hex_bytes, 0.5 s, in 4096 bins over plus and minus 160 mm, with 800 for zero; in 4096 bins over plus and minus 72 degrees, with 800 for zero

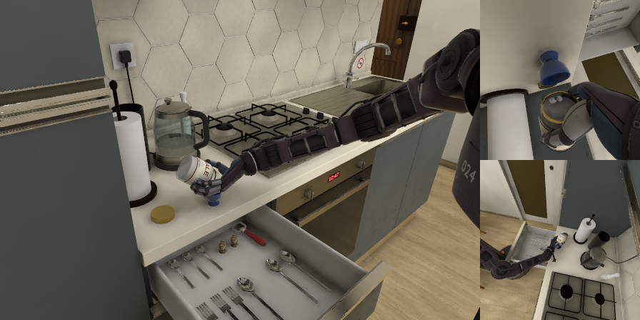R -105 439 744, -98 -17 13, -20 60 -77, 63, tips 15 3 104, 18 77 105, 3 79 105, -10 77 102, -23 70 92. Camera 1422, 0 47 88, 100 0 0

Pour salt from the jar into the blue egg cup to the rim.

7FB7F37EE8287D38206878007F28067FB80E8007FF80D800800800800800800800
